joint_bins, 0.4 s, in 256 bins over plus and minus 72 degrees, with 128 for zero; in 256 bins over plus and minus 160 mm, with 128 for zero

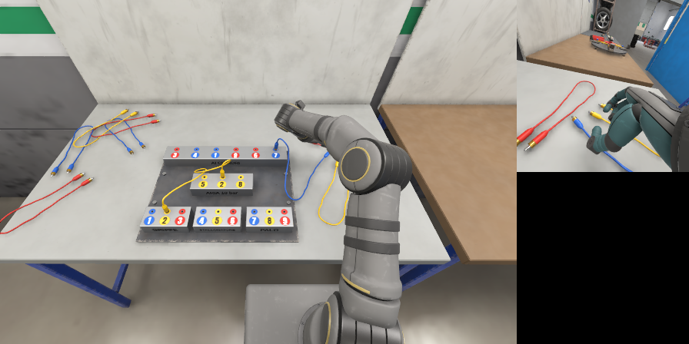R joints 14 48 35 76 106 -81 -20, 606 -61 96, 47 -18 -86, -36 -93 0, 18, tips 14 18 91, 14 61 91, 5 36 63. Torso joints 523. Base. Head 0 50. Camera 17 159 651, 64 0 -77, 0 -100 0

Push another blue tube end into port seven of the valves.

116 148 116 112 120 119 162 59 128 128 128 128 128 128 128 128 128 128 128 128 128 128 128
